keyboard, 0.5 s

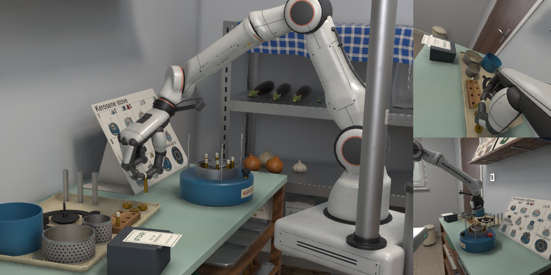R -156 498 1741, 2 100 -5, -79 -1 -61, 0, tips 24 53 154, 26 78 156, 9 64 89, -14 61 79, -31 59 72. Base. Camera 607, 0 21 98, 100 -2 0

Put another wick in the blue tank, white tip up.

> d78 r30 w89 i1 q10 l5
